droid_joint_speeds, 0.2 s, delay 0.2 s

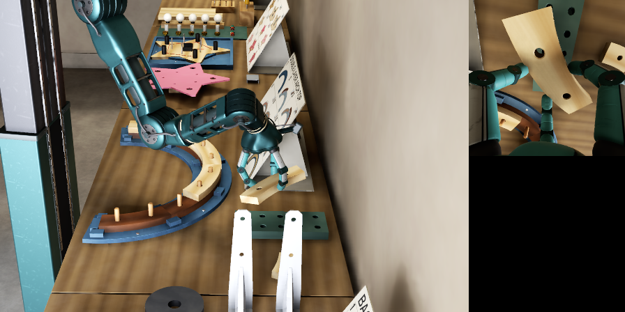R joints 26 26 99 51 -113 101, 519 -107 982, 20 3 -98, -25 -97 -8, 64, tips 0 -39 152, 38 22 152, -33 19 151. Torso joints 743. Base. Camera 635 -1575 1788, -12 88 -45, 99 15 2

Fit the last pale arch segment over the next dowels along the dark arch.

[0.28, -0.74, 0.79, -0.65, 0.10, -1.88, 0.67, 0.000, 0.000, 0.000, 0.000, 0.000, 0.000, 0.000, 0.000, 0.000, 0.000, 0.000, 0.000, 0.00]
